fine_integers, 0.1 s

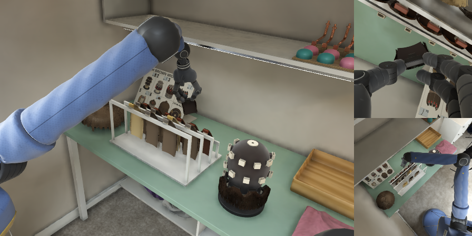R 784 -723 292, 28 -15 -95, 15 98 -11, 20, tips 0 -22 176, 15 24 178, -15 17 176. Base. Camera -482 -799 850, 88 9 -47, 12 -99 5
78352,-72326,29178,1960,28379,-1858,2000,0,-2230,17552,1517,2377,17842,-1517,1662,17649,0,0,0

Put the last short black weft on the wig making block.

73250,-76356,30610,-616,29180,-2406,532,0,-1691,17384,1517,1523,17630,-1517,1655,17632,1,3,3
